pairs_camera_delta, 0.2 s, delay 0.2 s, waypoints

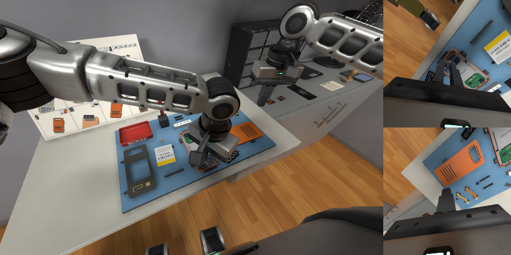R 223 -82 442, 0 67 74, -100 2 -1, 0. L 48 91 398, 0 68 73, -76 -48 44, 14. Base. Head -15 47. Camera 410, 0 -68 -74

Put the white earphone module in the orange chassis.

R: position x=+0 y=+0 z=-1 grip=+1 | L: position x=+31 y=-1 z=+20 rotation rx=+0.4 ry=+16.2 rz=+17.8 grip=-1 | base forward=+0 left=+0 turn_left=+0.0 | head pan=-0.1 tilt=+0.0
